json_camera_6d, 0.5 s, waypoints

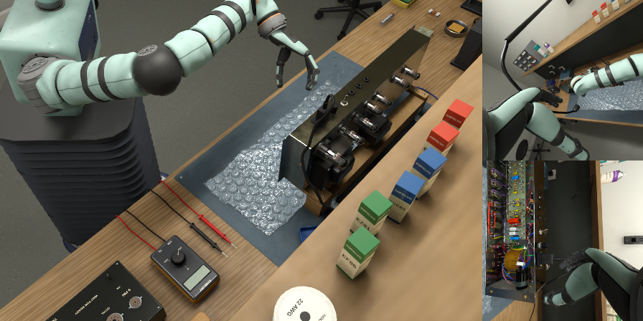R 115 -171 999, -6 96 26, 95 14 -29, 52, tips 13 11 106, 18 73 107, 4 78 105. L -159 -487 882, 0 59 80, -100 2 -2, 81, tips 13 10 103, 18 -89 104, 3 -89 105. Camera 1021, 0 -59 -80
{"right": {"position": [0.115, -0.171, 0.999], "rotation": [0.319, -0.228, 0.920, 0.946, 0.139, -0.293], "gripper": 0.052, "thumb": [0.013, 0.011, 0.106], "index": [0.018, 0.073, 0.107], "middle": [0.004, 0.078, 0.105]}, "left": {"position": [-0.159, -0.487, 0.882], "rotation": [0.029, 0.804, -0.594, -1.000, 0.023, -0.018], "gripper": 0.081, "thumb": [0.013, 0.010, 0.103], "index": [0.018, -0.089, 0.104], "middle": [0.003, -0.089, 0.105]}}

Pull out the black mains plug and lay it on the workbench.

{"right": {"position": [0.188, -0.168, 1.010], "rotation": [0.319, -0.230, 0.919, 0.947, 0.125, -0.297], "gripper": 0.050, "thumb": [0.014, 0.014, 0.105], "index": [0.018, 0.069, 0.106], "middle": [0.004, 0.073, 0.105]}, "left": {"position": [-0.159, -0.488, 0.883], "rotation": [0.029, 0.804, -0.594, -1.000, 0.023, -0.019], "gripper": 0.081, "thumb": [0.013, 0.010, 0.103], "index": [0.018, -0.089, 0.104], "middle": [0.003, -0.089, 0.105]}}
